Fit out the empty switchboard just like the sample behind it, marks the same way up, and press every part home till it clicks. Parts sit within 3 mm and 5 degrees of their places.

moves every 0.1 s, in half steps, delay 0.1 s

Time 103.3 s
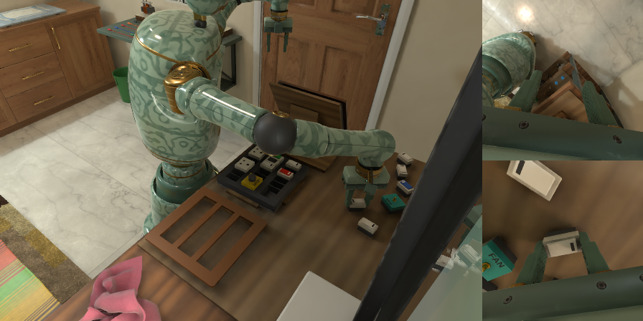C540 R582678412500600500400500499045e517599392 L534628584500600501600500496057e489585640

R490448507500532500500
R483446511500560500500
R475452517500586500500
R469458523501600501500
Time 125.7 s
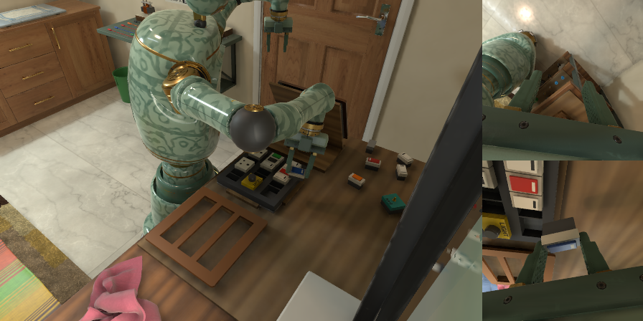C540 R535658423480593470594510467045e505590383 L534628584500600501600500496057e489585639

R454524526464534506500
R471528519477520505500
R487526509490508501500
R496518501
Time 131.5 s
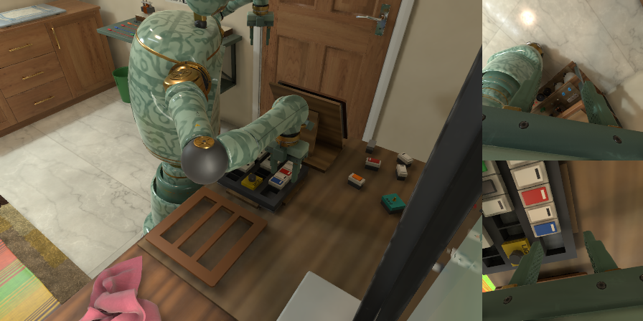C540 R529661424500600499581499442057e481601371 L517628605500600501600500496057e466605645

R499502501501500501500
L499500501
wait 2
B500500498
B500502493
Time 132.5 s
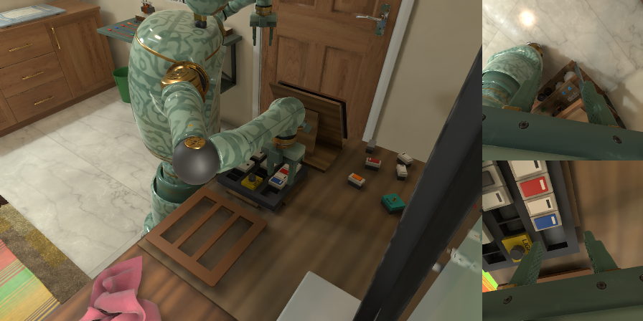C540 R525662422500600500579500438057e475601370 L522628603500600501600500492057e472605645

B500509451
B501511444
B501512439
B501513433
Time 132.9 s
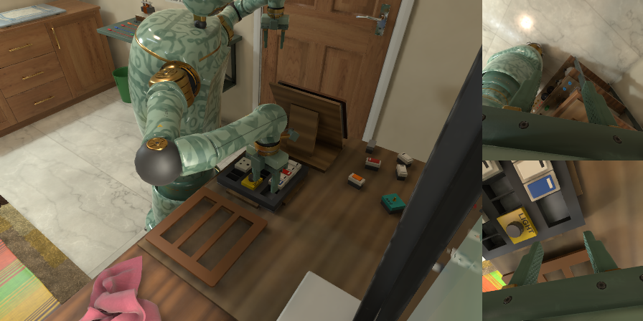C540 R513662414500600500569500428057e456601370 L534628594500600501598500478057e491605643

B500514427
B500515423
B501516420
B501517417
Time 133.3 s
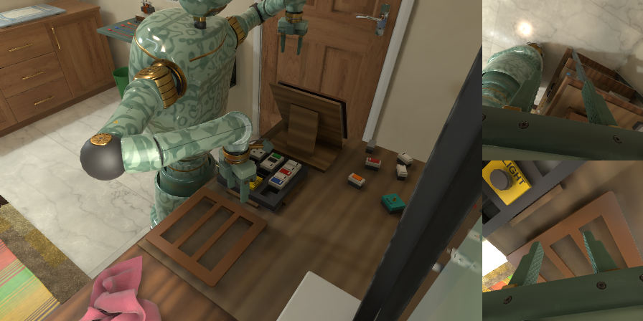C540 R492662406500600500553500415057e427601375 L551628577500600501591500458057e519605634

B501517416
L500498500499500499500 B501517415
B501516414
L499500501 B501516417
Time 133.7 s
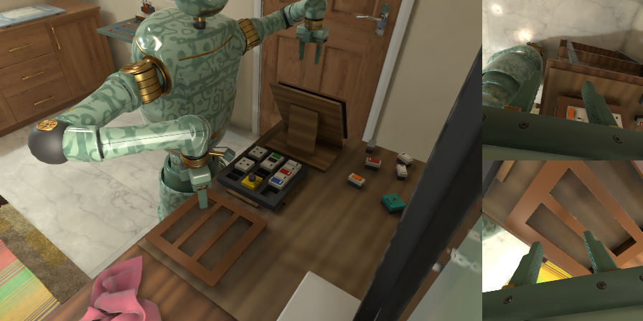C540 R467662403500600500530500405057e396601388 L566628554501600501578500437057e548605617

B501516418
B501516421
B501515424
B501514430
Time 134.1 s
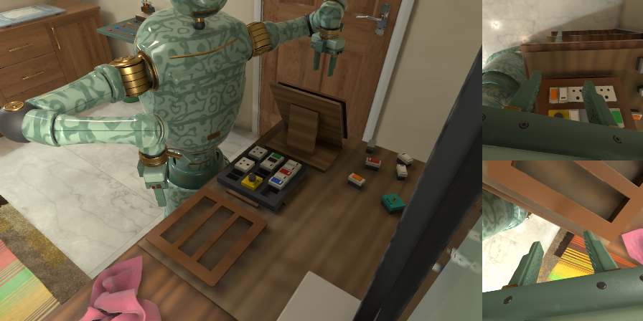C540 R442662405500600500506500400057e369601408 L574628529501600500560499420057e572606594

B501513436
B501511441
B500510448
B500509455
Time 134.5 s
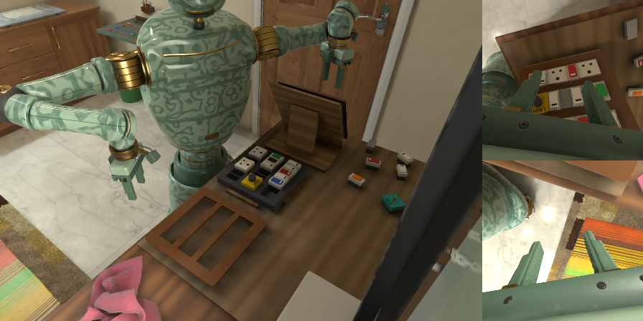C540 R422662411500600500487500401057e352601428 L576628507501600500544500410057e587606572

B500507463
B500506471
B500504479
B500502488
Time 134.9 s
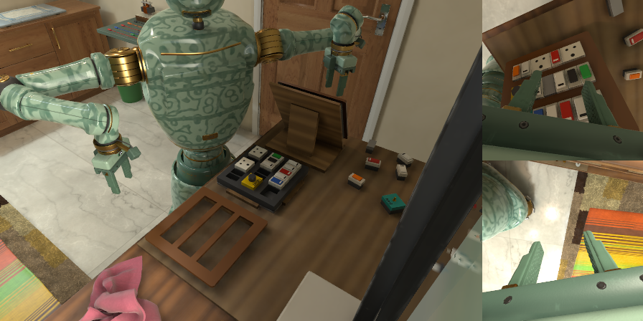C540 R412662417500600500476500403057e344601441 L575628494501600500533500406057e594606557

hold
hold
hold
L492486500
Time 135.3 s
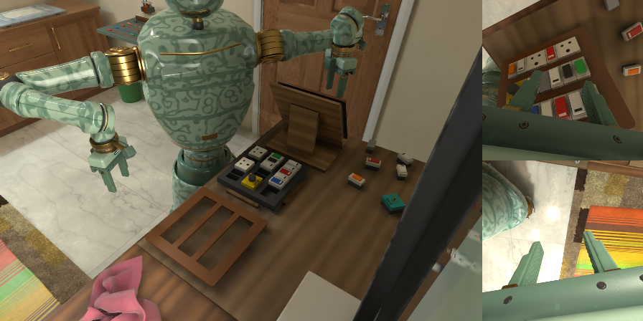C540 R410662418500600500474500403057e342601444 L575628492501600500531499405057e595606555

L480470499497498500500
L465450497494498500500
L452432495492498500500
L439416493490496501500
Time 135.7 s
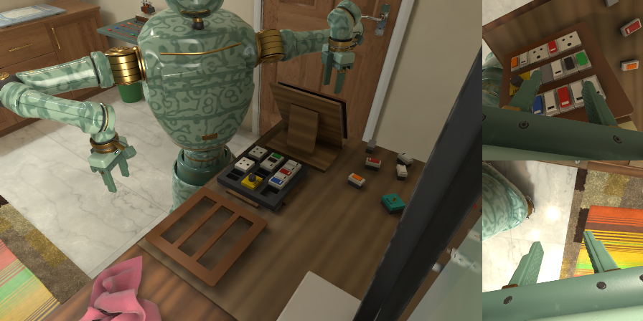C540 R410662418500600500474500403057e343601444 L571622492501600498532497405057e595603552

L432408492491496502500
L425404487496496501500
L421408483500496503500
L418414470504494504500
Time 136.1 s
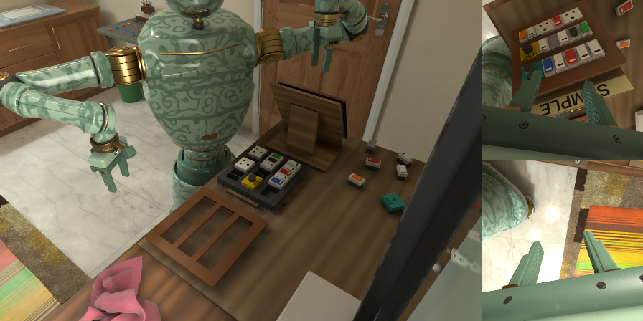C540 R410662418500600500474500403057e343601444 L557604490501600492535492407057e597589540

L420426454508492503500e471410398
L441458427508488503500
L469492401506484503500
L510524393501484501500
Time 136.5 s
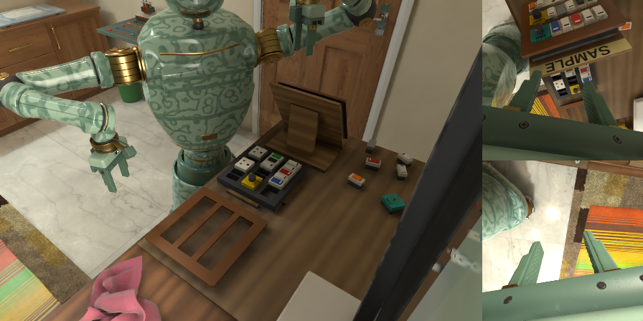C540 R410662418500600500474500403057e343601444 L541589480500600496540497408057e592571519

L541544397499484501500
L559554408497486503500
L568560415497486503500
L574566421497488500500
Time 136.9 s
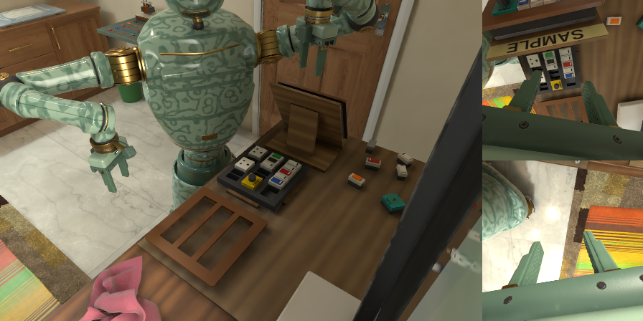C540 R410662418500600500474500403057e343601444 L546597459499600498550498413057e591574509

L578572428497488500500
L576576438497488500500
L576584446497488500500
L574592456499488499500
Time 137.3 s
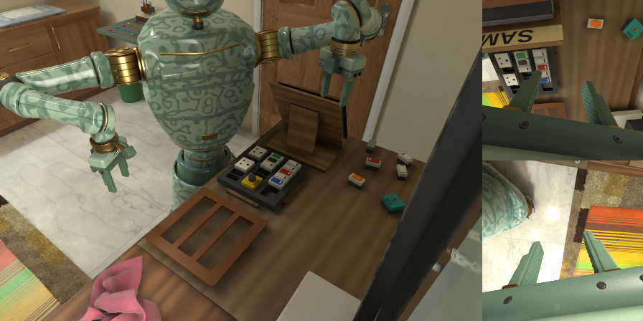C540 R410662418500600500474500403057e342601444 L562611443498600497557499418057e593582507

L569600466500488497500
L563606480500488497500
L558610490501490499500
L554614499501492499500
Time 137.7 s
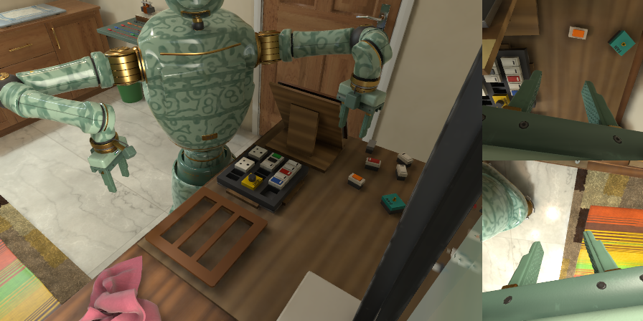C540 R410662418500600500474500403057e342601444 L575632436499600497564499423057e595591507

L549616506501492499500
L541606512501494499500
L533596513501496499500
L524576511501496499500
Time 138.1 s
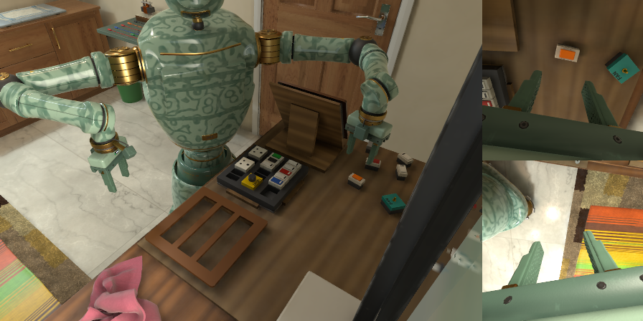C540 R410662418500600500474500403057e342601444 L585655436499600499568500427057e597601509

L512558508
L505538506
L503524503
L501512501
